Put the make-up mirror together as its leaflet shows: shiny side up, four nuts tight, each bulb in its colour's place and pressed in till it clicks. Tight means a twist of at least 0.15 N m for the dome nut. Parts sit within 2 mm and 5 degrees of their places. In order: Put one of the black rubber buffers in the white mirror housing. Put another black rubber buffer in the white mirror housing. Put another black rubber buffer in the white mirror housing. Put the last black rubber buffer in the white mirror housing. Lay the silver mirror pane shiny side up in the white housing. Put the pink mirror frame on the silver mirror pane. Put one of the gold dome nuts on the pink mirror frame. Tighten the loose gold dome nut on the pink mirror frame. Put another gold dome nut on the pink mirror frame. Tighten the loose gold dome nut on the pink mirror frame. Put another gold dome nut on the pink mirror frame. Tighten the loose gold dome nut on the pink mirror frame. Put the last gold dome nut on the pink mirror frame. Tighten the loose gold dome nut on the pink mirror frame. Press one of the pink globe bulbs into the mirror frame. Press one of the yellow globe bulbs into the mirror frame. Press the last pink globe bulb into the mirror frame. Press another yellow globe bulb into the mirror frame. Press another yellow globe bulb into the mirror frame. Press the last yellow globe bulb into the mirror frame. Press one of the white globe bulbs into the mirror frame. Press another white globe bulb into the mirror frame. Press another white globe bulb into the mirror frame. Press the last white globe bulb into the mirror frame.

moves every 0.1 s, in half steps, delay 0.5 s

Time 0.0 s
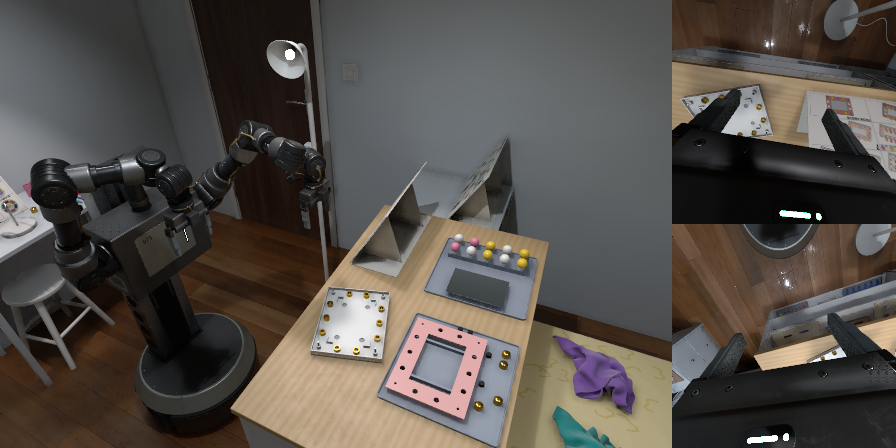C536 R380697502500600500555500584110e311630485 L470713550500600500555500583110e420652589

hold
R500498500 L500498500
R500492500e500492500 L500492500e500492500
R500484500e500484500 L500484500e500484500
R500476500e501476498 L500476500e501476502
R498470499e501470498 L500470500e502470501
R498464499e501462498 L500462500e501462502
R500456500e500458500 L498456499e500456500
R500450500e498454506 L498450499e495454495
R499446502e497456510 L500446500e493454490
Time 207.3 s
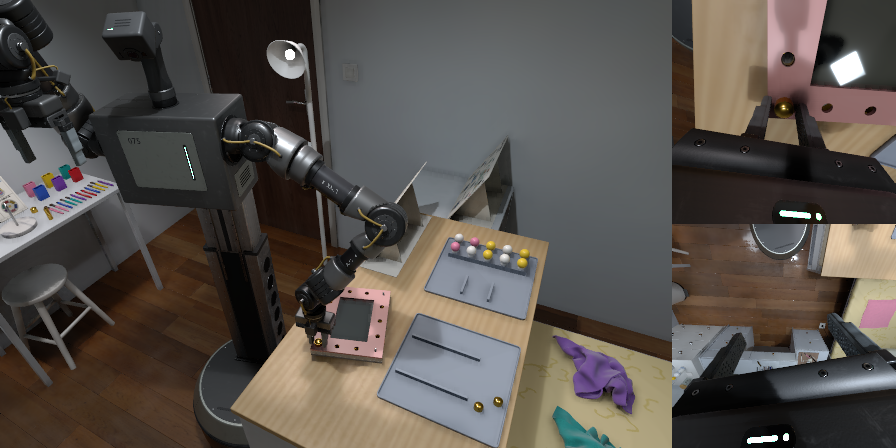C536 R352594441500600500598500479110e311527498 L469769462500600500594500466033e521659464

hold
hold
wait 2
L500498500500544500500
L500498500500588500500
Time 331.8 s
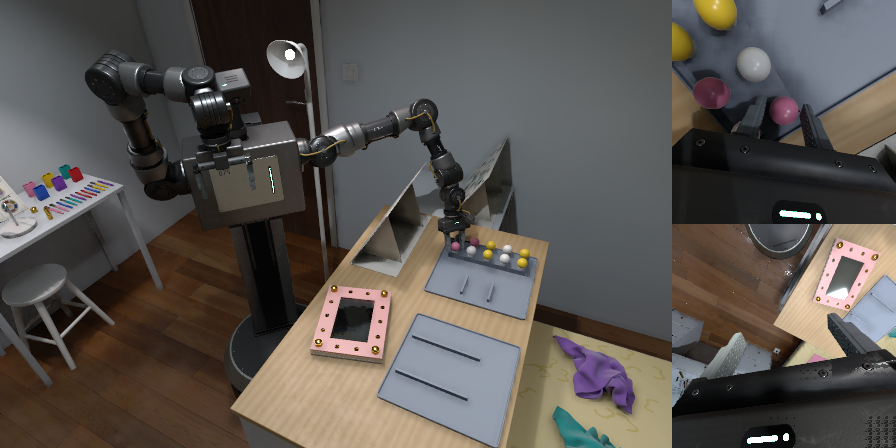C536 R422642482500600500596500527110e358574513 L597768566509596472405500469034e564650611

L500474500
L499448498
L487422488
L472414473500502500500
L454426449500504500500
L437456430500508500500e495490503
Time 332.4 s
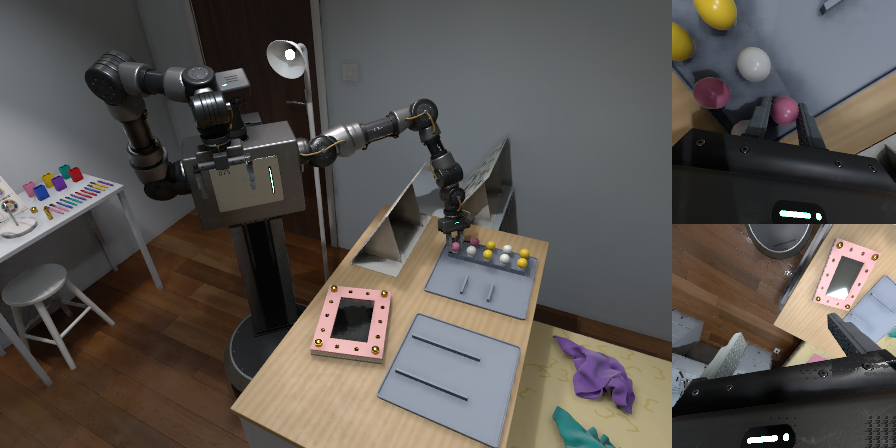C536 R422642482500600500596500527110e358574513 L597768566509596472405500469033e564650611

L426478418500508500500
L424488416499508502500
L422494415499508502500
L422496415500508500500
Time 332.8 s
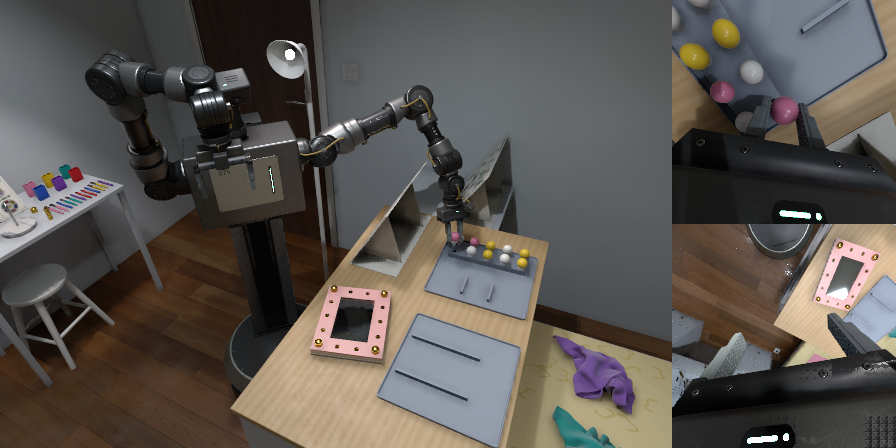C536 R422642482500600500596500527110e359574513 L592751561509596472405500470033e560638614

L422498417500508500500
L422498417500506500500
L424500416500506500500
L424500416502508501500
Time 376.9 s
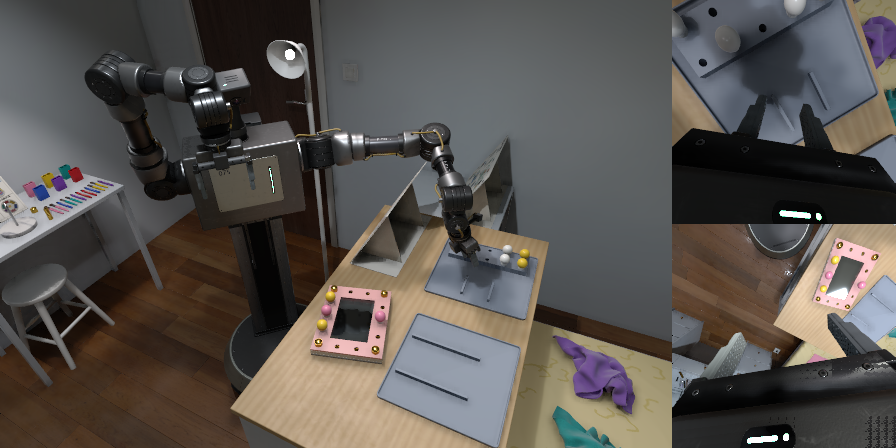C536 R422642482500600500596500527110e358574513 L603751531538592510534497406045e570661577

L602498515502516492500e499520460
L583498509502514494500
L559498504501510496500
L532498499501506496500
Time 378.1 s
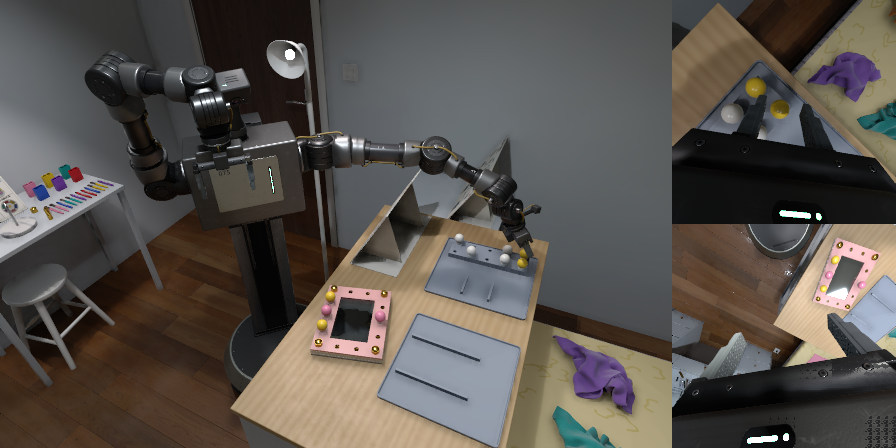C536 R422642482500600500596500527110e358574513 L652751539548588503506501400045e570668568

L500544500
L500524500
hold
hold
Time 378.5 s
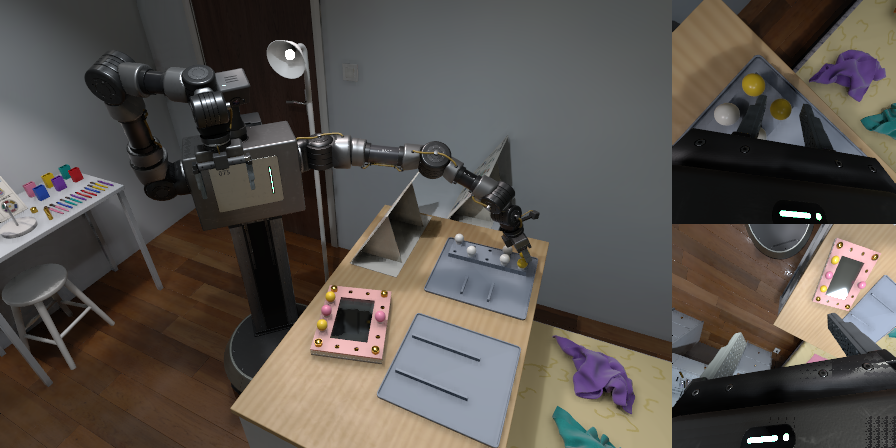C536 R422642482500600500596500527110e358574513 L652760539548588503506501400045e569675564

L498498499498500499478
hold
hold
hold
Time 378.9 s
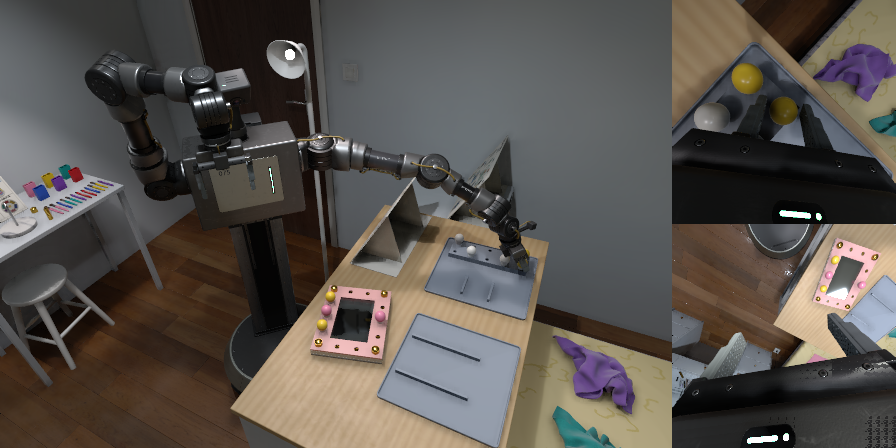C536 R422642482500600500596500527110e358574513 L652768539548588503506501400045e568679561

hold
hold
hold
hold
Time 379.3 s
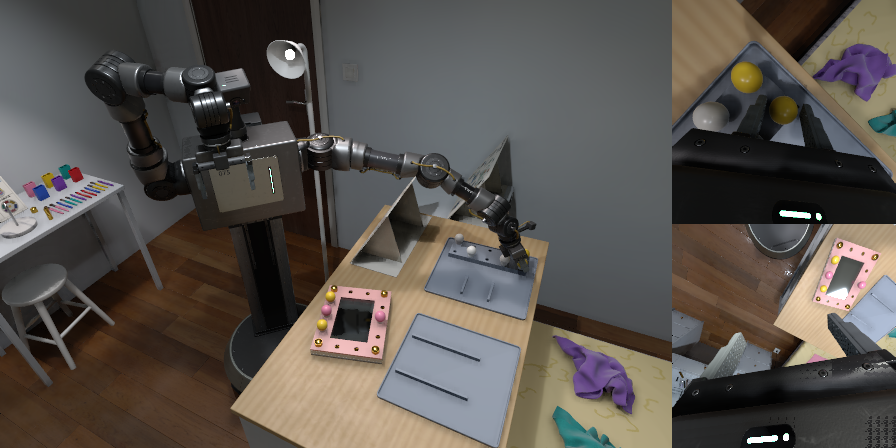C536 R422642482500600500596500527110e358574513 L651768539548588502506500400034e568679562

L500476500
L498450499
L487426494
L471416485
L446430472
L424456460
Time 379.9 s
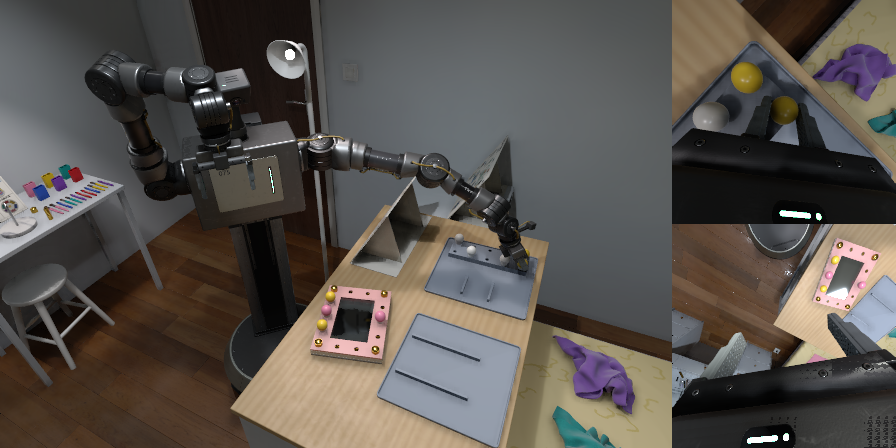C536 R422642482500600500596500527110e358575513 L651768539548588503506500400033e568678563

L412476452e502478521
L407488448e501484504
L404494450e500490494
L402494449e501492482
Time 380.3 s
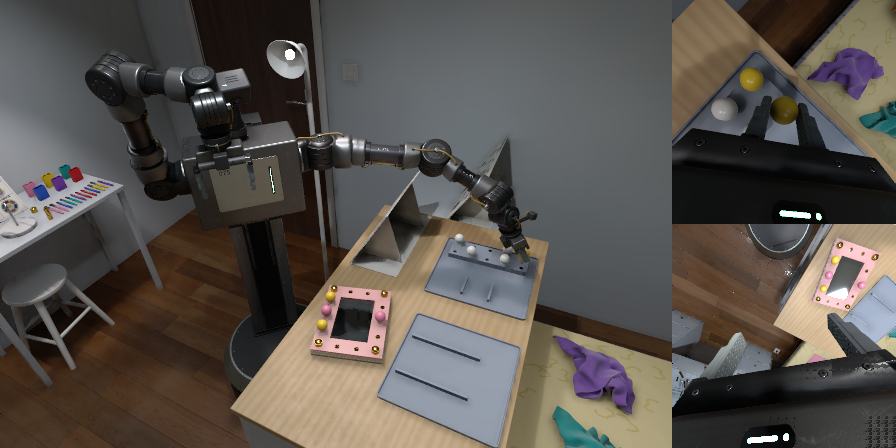C536 R422642482500600500596500527110e359574513 L648753537548588502506499400033e570667573

L404496450
L404498450
L403500447
L403502447
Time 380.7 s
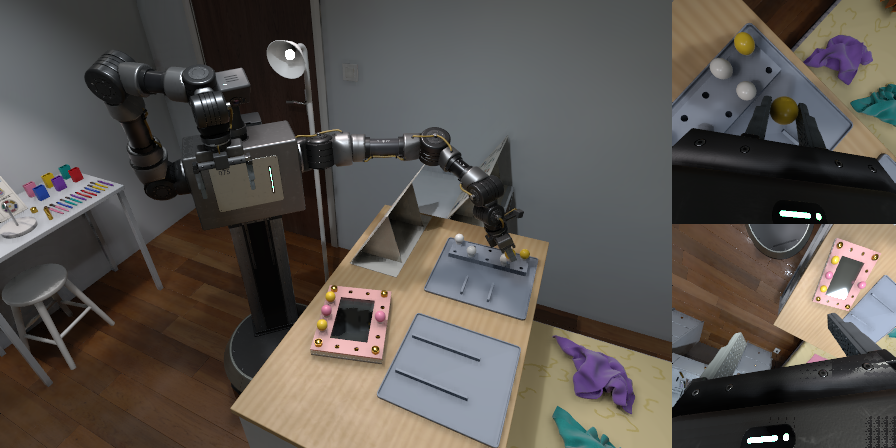C536 R422642482500600500596500527110e359575513 L629748527548587502506499400033e570663576

L403502447e491490431
L404500450e485476423
L403500447e479470415
L404500450e472470409
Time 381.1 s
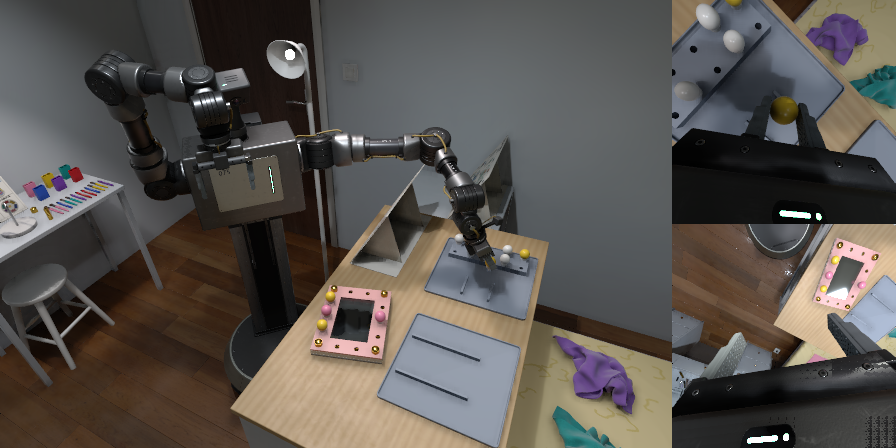C536 R422642482500600500596500527110e358574513 L609747517549587502506499400033e570662569

L402500449e463466402
L402500449e457470402
L405500448e450470405
L406498450e445478407
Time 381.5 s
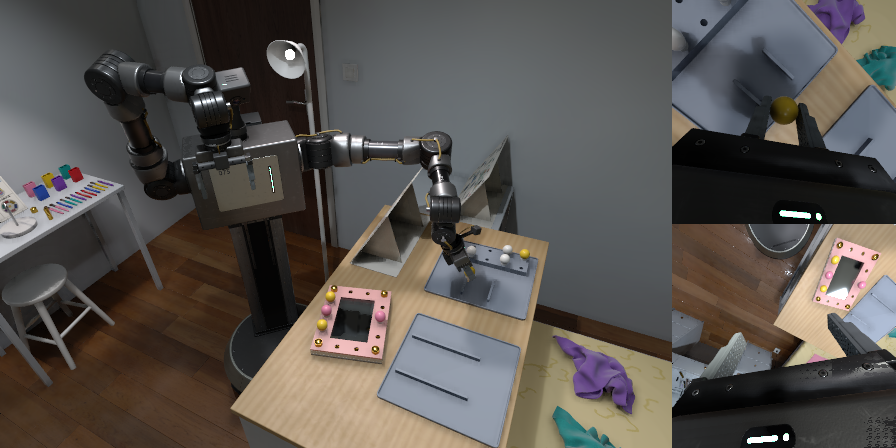C536 R422642482500600500596500527110e358574513 L592747507548588502506499400033e568660558

L402498449e434472404
L404502450e430482409
L405502448e425484414
L405502448e417482418
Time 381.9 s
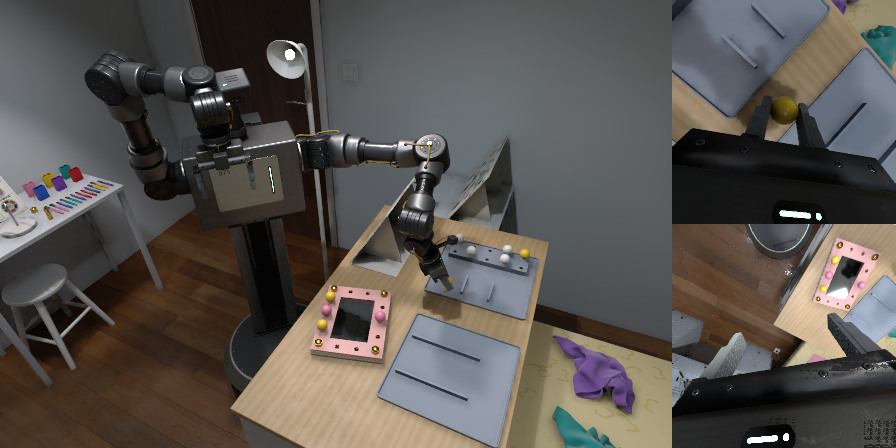C536 R422642482500600500596500527110e359575513 L569747495548587502506499400033e558652534

L406504450
L406506450
L410508451e425510443
L413510454e412500444
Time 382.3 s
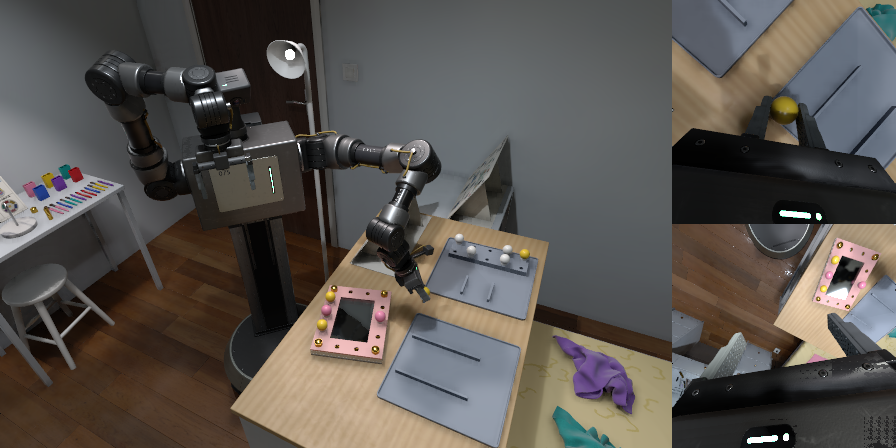C536 R422642482500600500596500527110e359574513 L549747484548588503506500400033e544647515

L431510464e427494458
L451508474
L475504487
hold
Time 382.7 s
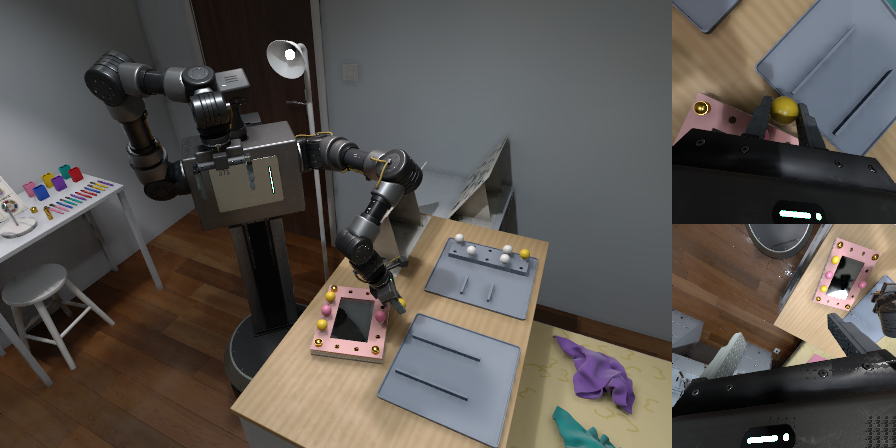C536 R422642482500600500596500527110e359575513 L530748474548588503506500400033e527647501

hold
hold
L500522500
L500546500
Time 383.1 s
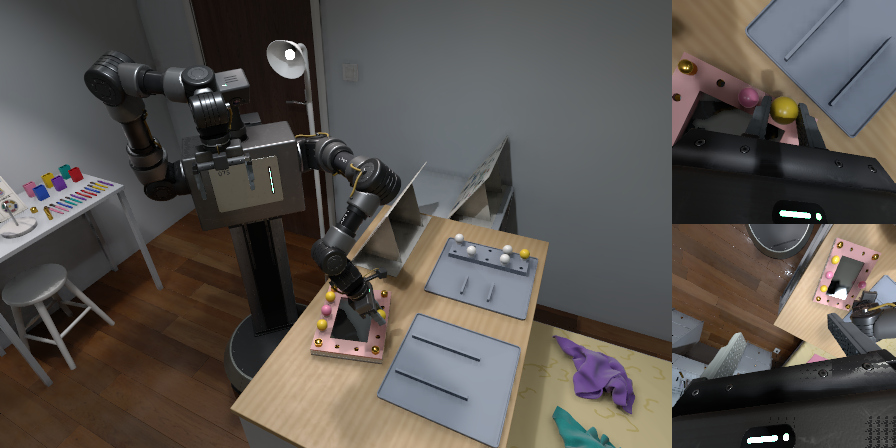C536 R422642482500600500596500527110e359574513 L516750467548588503506500400033e515648494

L500556500
L501548498
L500530500
L500516500
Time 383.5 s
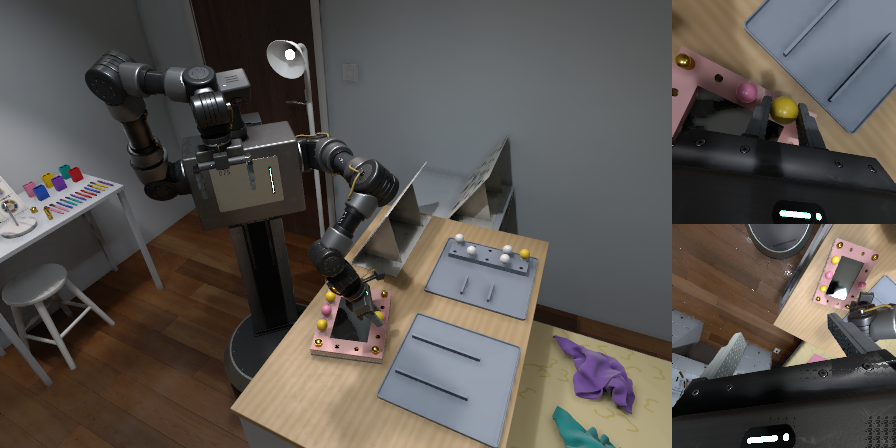C536 R422642482500600500596500527110e359574513 L516750467548588502506500400033e515649494

L499512502
L499516502
L500518500
L501518498
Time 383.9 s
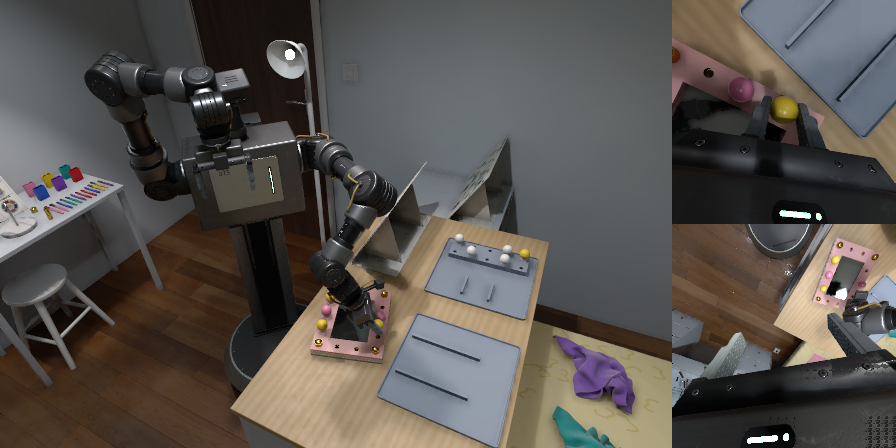C536 R422642482500600500596500527110e358575513 L516761466548588503506500400033e514657492

L500518500
L500516500
L500510500
hold
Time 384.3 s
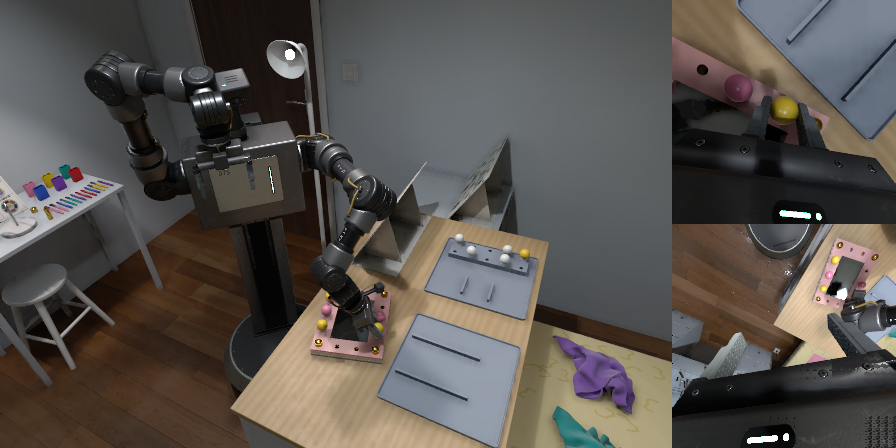C536 R422642482500600500596500527110e358574513 L516764467548588503506500400033e514659492

hold
L500502500
L500498500
L500496500
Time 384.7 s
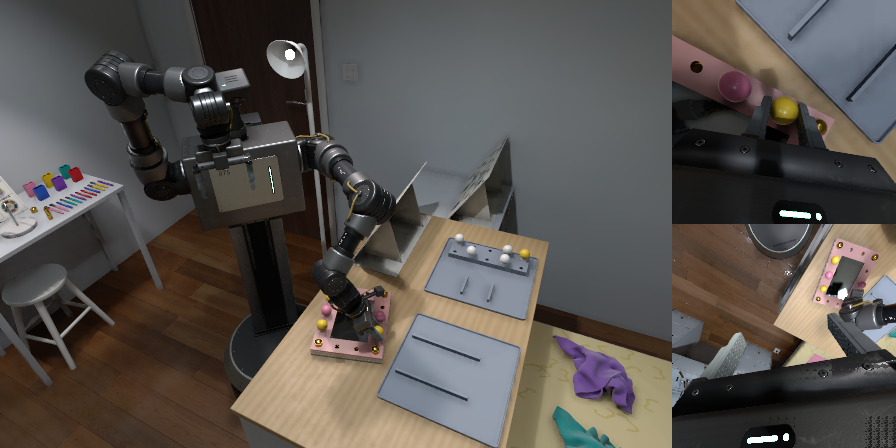C536 R422642482500600500596500527110e358574513 L516766467548588502506500400033e514661492

hold
hold
L500500500
L500504500500500500514
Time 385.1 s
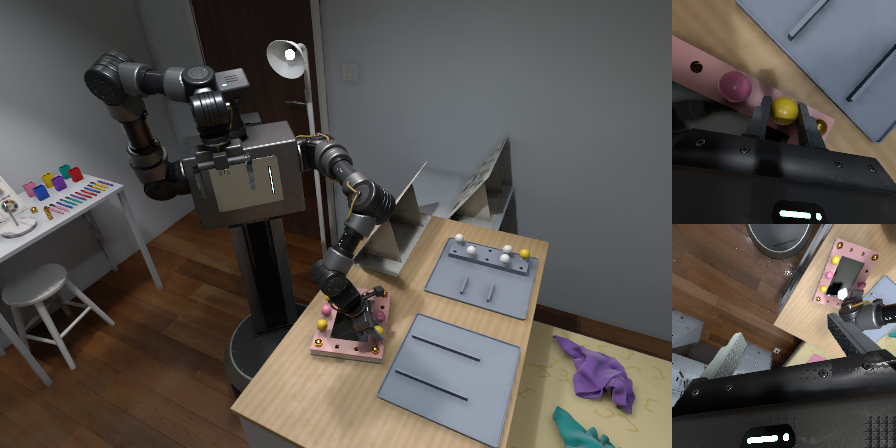C536 R422642482500600500596500527110e358575513 L516766467548588502506500400033e514661492

L500504500500500500512
hold
hold
L498496501
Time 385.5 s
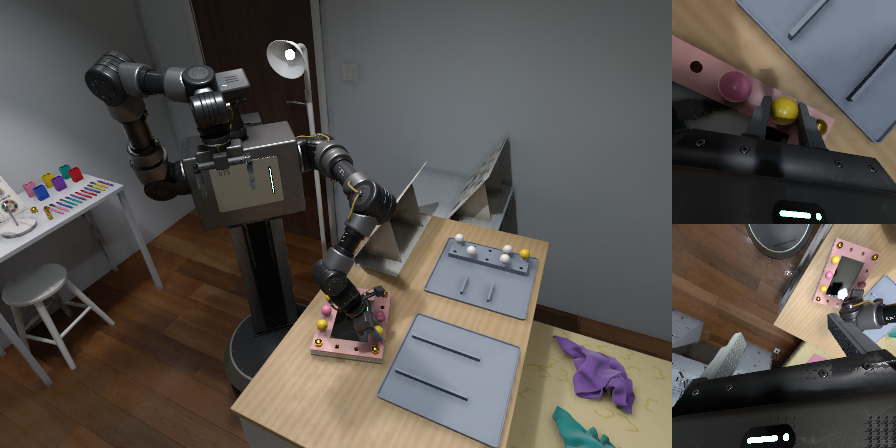C536 R422642482500600500596500527110e359575513 L516766467548588502506500400033e514661492

L498474501
L501450502e507454506
L518428509
L536422521
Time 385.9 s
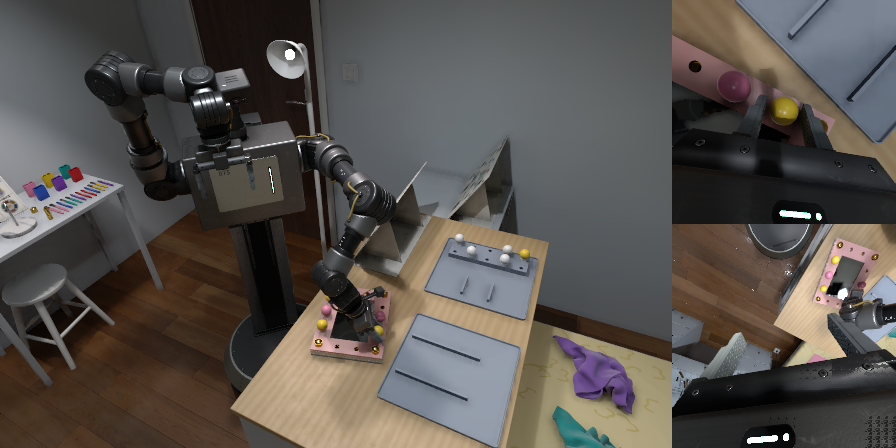C536 R422642482500600500596500527110e358574513 L517767467548588502506500400045e514662492

L564448539
L585480551
L598498559e578486555
L599500560
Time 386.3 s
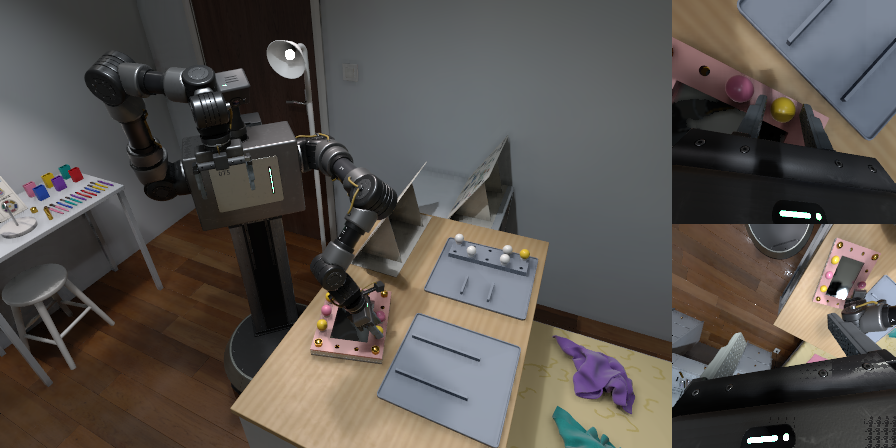C536 R422642482500600500596500527110e359575513 L518757468548588502506499400045e516653493

L598500559
L596500558e589512583
L596500558
L599502561
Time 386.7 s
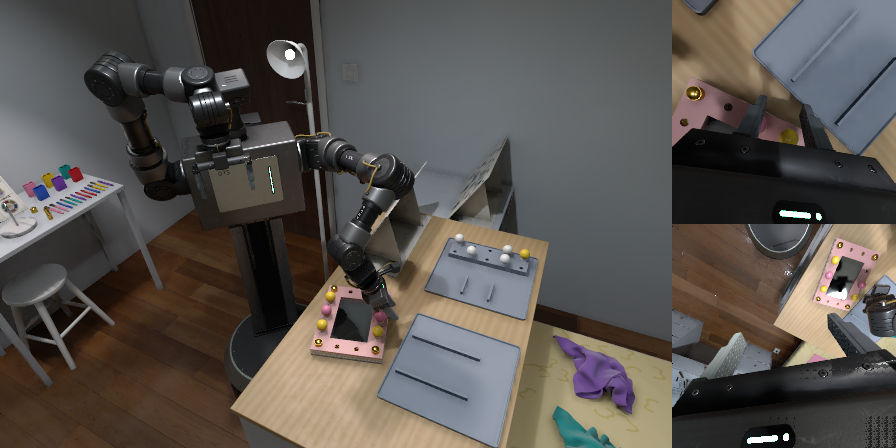C536 R422642482500600500596500527110e358575513 L534751477548588502506500400045e531646504

L599500560e570516599
L596498558e565522606
L596498558e557530606
L596498558e547526605
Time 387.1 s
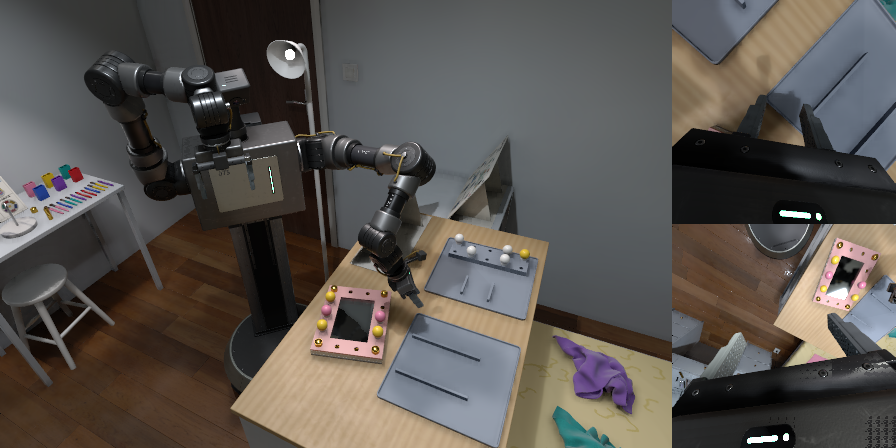C536 R422642482500600500596500527110e358574513 L551751488548588502506500400045e544646515

L598500559e540532607
L596500557e532536607
L599500560e524534598
L598500559e515526587
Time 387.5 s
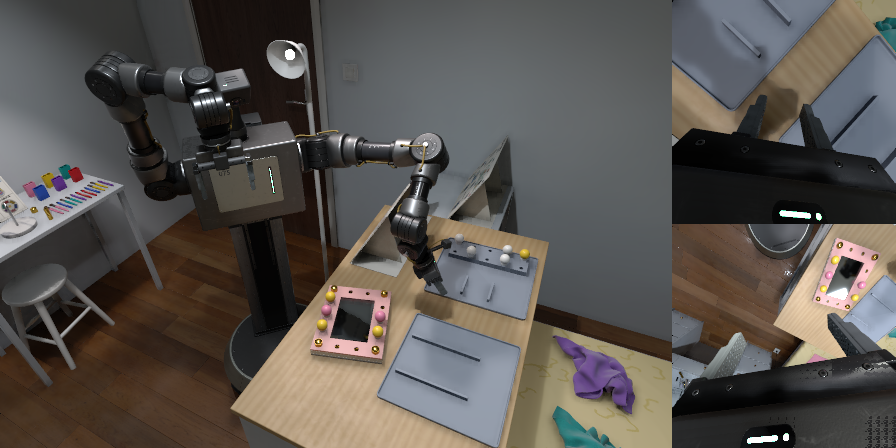C536 R422642482500600500596500527110e358575513 L572751500548588503506500400045e559650536

L596500558e511526578
L596498558
L596498558
L596500557
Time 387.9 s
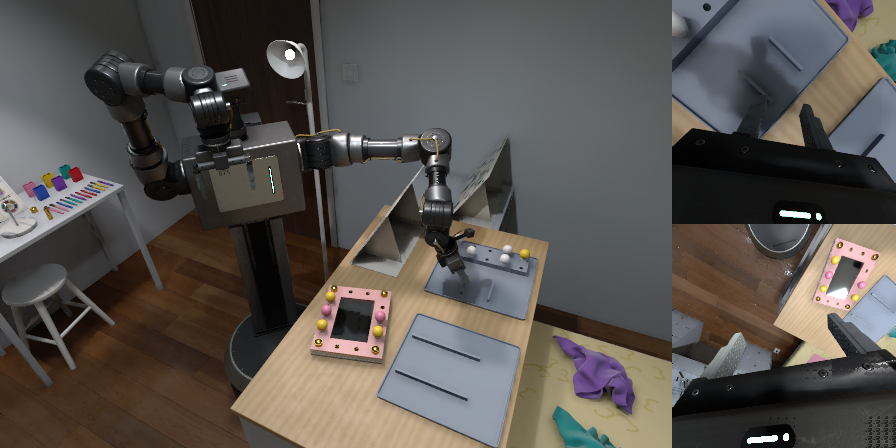C536 R422642482500600500596500527110e358574513 L595751514548588503506500400045e569658563

L598500557
L596500557
L596498557
L596498557
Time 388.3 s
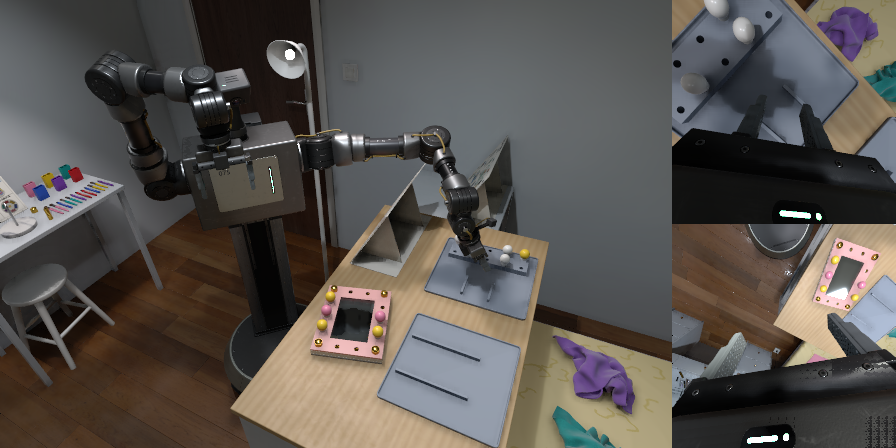C536 R422642482500600500596500527110e358574513 L616751526547588503506500400045e570663577

L595498554
L590500551
L572500539
L551498527
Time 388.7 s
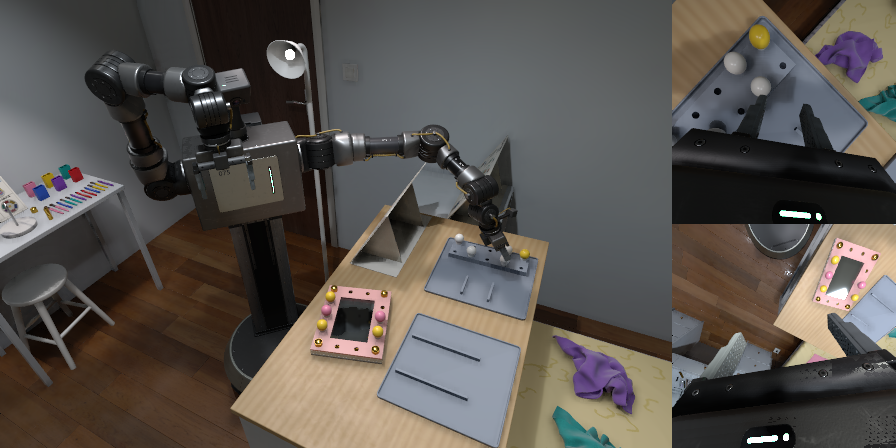C536 R422642482500600500596500527110e358575513 L634751537547588503506500400045e570664582

L526498512
hold
hold
hold
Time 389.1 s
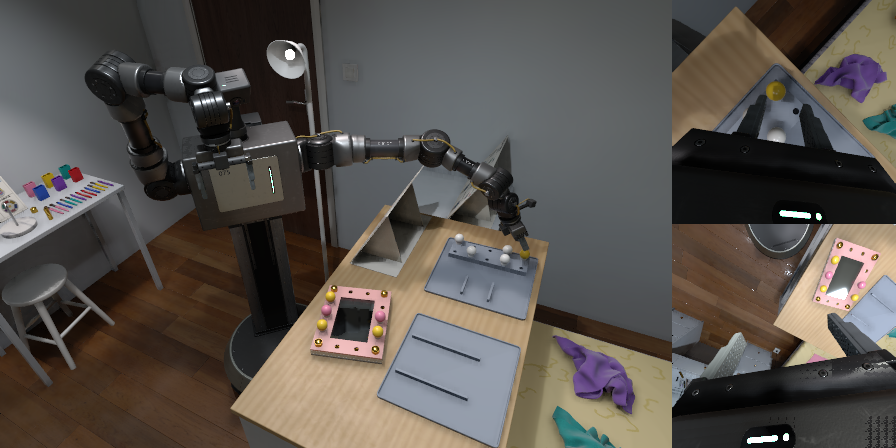C536 R422642482500600500596500527110e358575513 L655751550547588503506500400045e570668575

hold
hold
L500520500
L500542500
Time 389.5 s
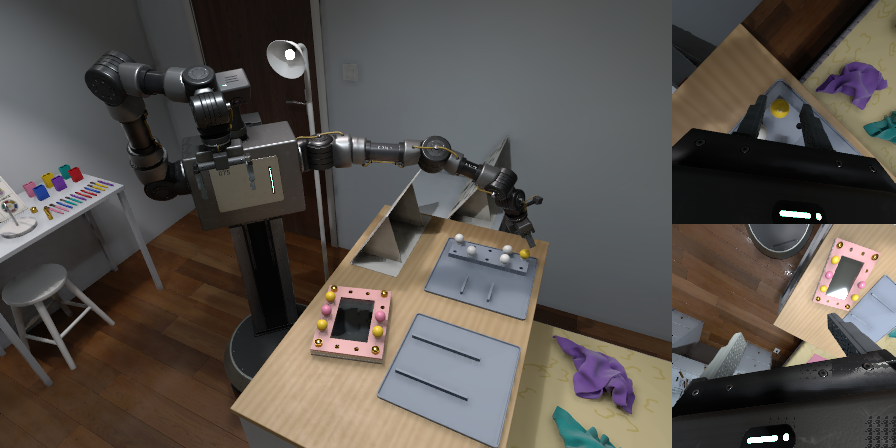C536 R422642482500600500596500527110e358575513 L658751552548588502506500400045e570669572

L500558500
L500564500
L501558498
L500546500
L498524499
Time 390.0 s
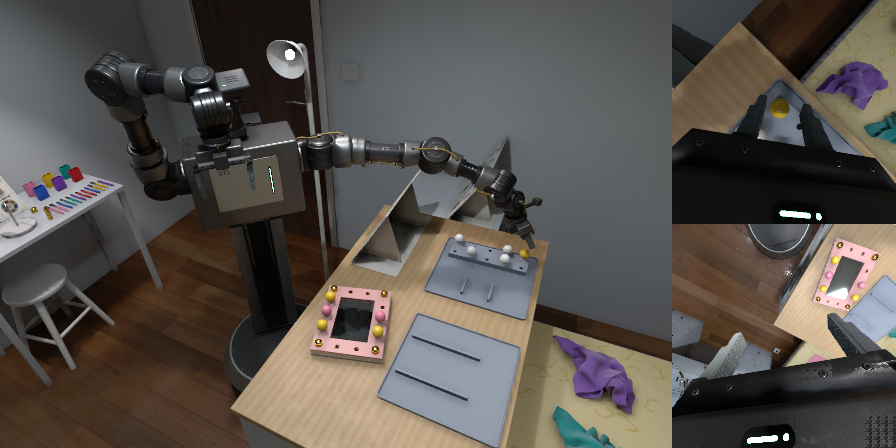C536 R422642482500600500596500527110e358575513 L658755552548588502506500400045e570672570

hold
L500498500
L500498500500502500478
L500500500
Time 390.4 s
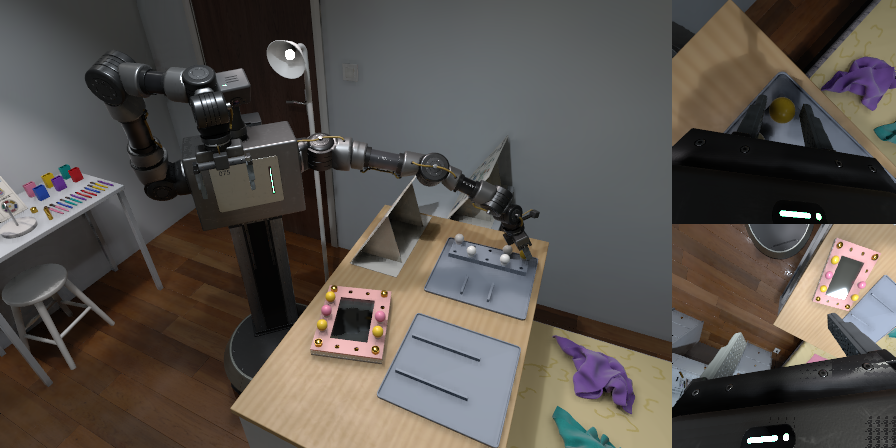C536 R422642482500600500596500527110e358575513 L658767551548588503506500400045e568682564

hold
hold
hold
hold
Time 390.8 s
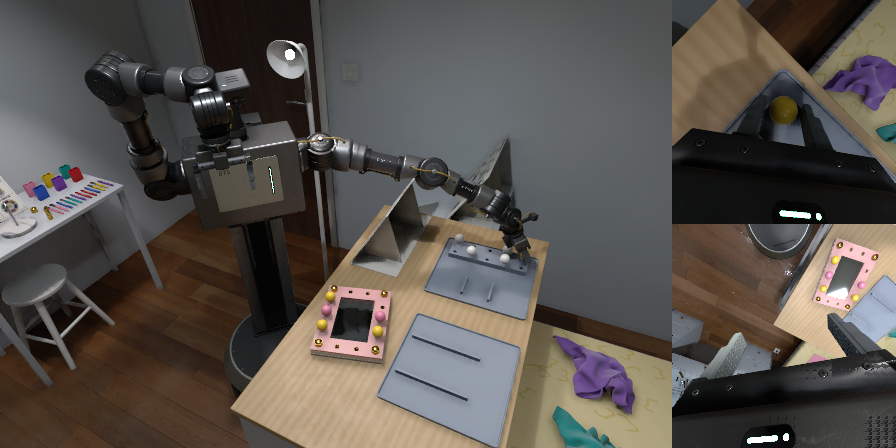C536 R422642482500600500596500527110e358574513 L658768551548588502506500400045e567683564

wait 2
L500474500
L498448499500498500500
L485424496500496500500
L468416489499494502500
L440428479498486506500
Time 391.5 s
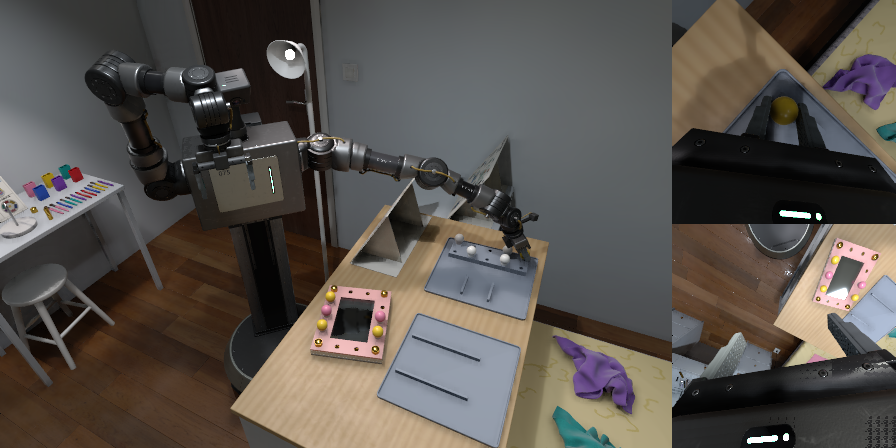C536 R422642482500600500596500527110e359575513 L658768551548588502505500400033e568683564

L416452468498476508500
L403472460498472506500
L399484459498470506500
L395490460498470506500
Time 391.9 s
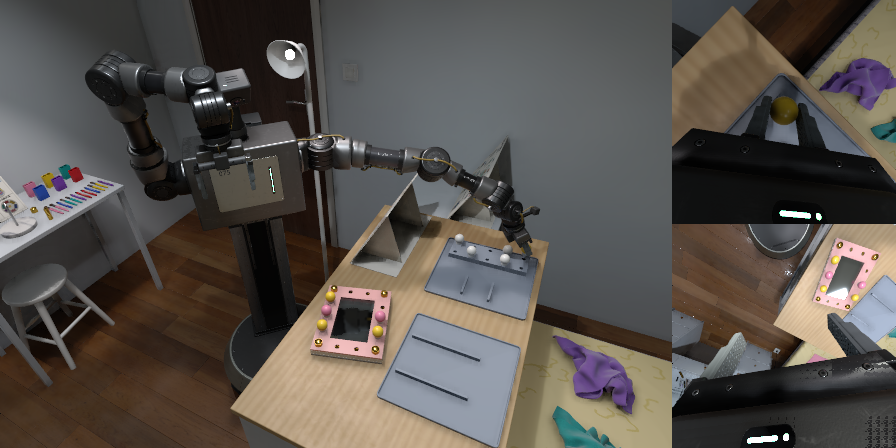C536 R422642482500600500596500527110e359575513 L657759551548588503506500400033e570674570

L395494460500470506500
L393496459500470506500
L394498457500470506500
Re501500498 L394502457500470506500e498480448
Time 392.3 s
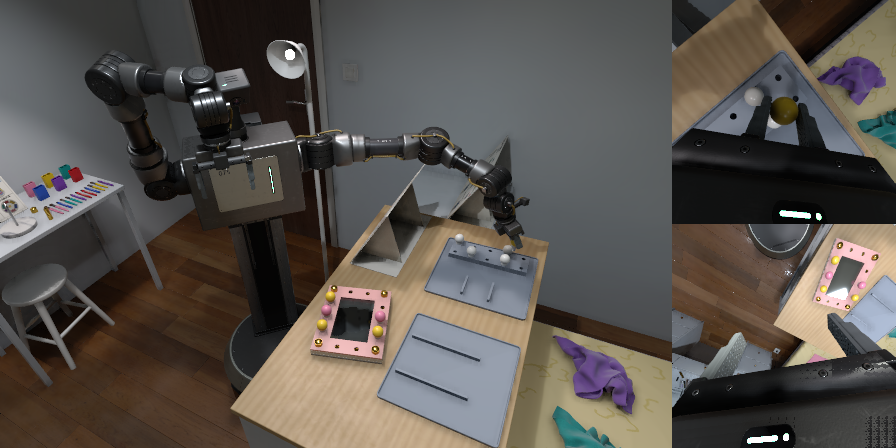C536 R422642482500600500596500527110e359575513 L642748545545589508520498402033e571665580

L394502457501470504500e493464436
L393500459501470504500e490454426
L393500461501470504500e485456421
L393498461501470502500e481462420
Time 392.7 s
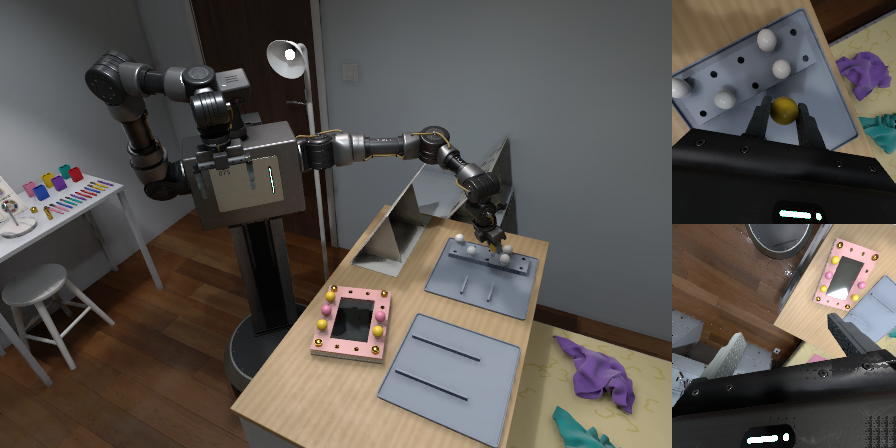C536 R422642482500600500596500527110e359574513 L618746536539591516543498410033e570664576

L393500459501470502500e476466416
L395500460503470503500e471472413
L395502460504470501500e465472411
L393502459504468501500e459476409
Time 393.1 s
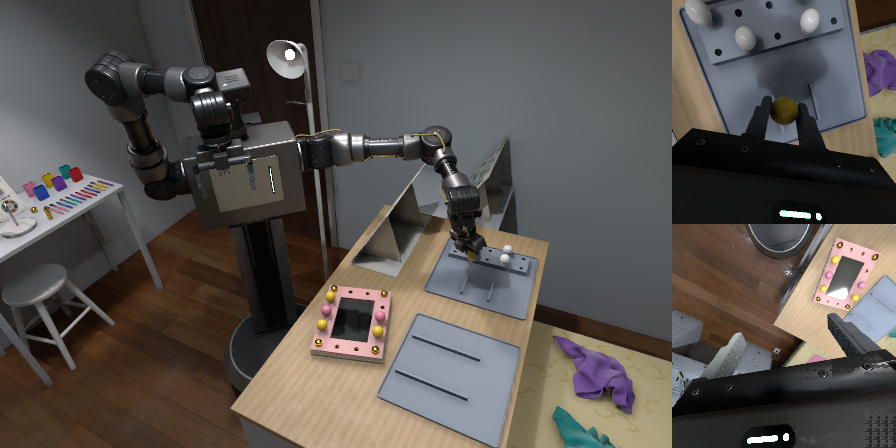C536 R422642482500600500596500527110e358574513 L596746527532592523560499420033e569655562

L391502459504468501500e455480410
L393502461504470499500e453490416
L393506459504470499500e454498422
L391508459504470499500e444494420
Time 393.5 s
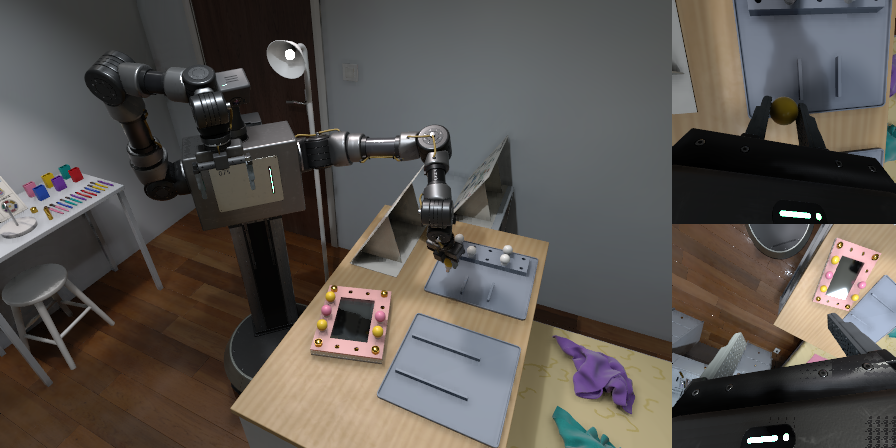C536 R422642482500600500596500527110e359575513 L577745520527592529574500432033e565650549

L393510459506470500500e440498420
L396514462506472500500
L402516464504474499500
L423516470504480499500
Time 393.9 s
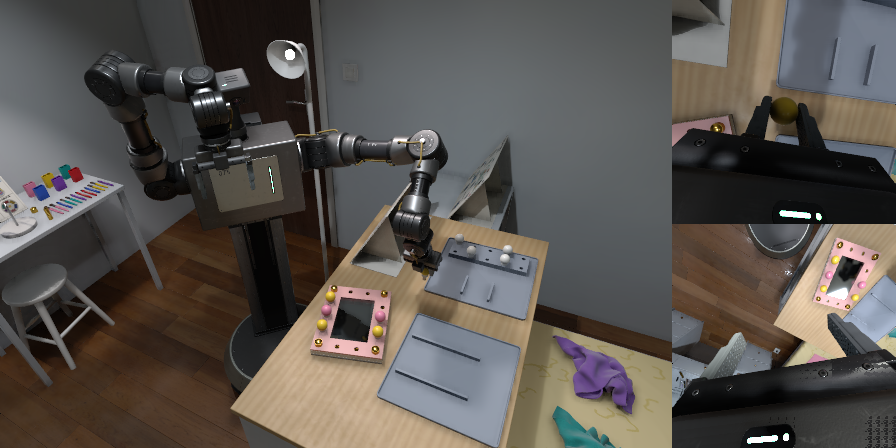C536 R422642482500600500596500527110e359575513 L553746510520590538588500452033e553646527

L447512481502486499500
L472508490501492498500
hold
hold
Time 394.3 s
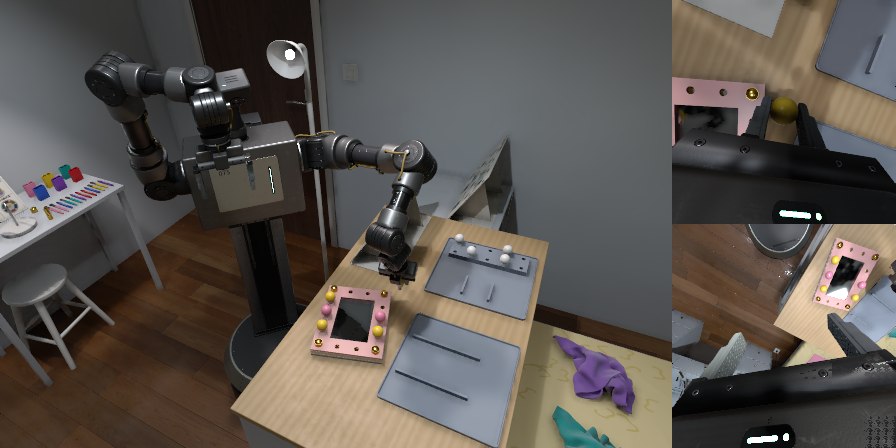C536 R422642482500600500596500527110e359575513 L531748502513589544596501471033e542648512

hold
L500522500
L500544500
L500554500
